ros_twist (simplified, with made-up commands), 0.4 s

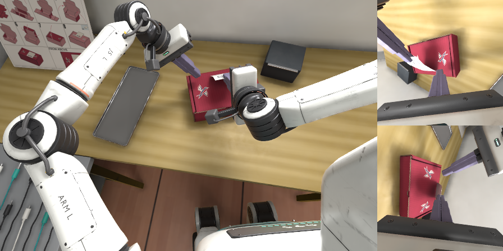R 528 27 159, 80 5 -60, 60 5 80, 0. L 586 117 124, 4 -50 -87, -6 86 -50, 0. Base. Camera 185 133 643, 39 4 -92, -8 -99 -8

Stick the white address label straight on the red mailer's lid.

right_twist: {linear: {x: -0.054, y: -0.004, z: -0.078}, angular: {x: 0.00, y: 0.00, z: 0.00}}
right_gripper: {position: 0.000}
left_twist: {linear: {x: 0.009, y: -0.107, z: -0.023}, angular: {x: 0.00, y: 0.00, z: 0.00}}
left_gripper: {position: 0.000}
cmd_vel: {linear: {x: 0.000, y: 0.000}, angular: {z: 0.000}}
